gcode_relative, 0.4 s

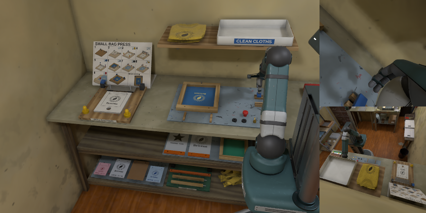R 51 -605 77, -1 -4 -100, -3 -100 4, 44, tips 15 17 124, 21 76 125, 4 76 126. Base. Camera 255 925 1004, 21 -79 -57, -98 -21 -7

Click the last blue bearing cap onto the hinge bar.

G91 G1 X-0.9 Y-1.0 Z-4.0 A1.8 B-0.1 C-0.1 S43.3
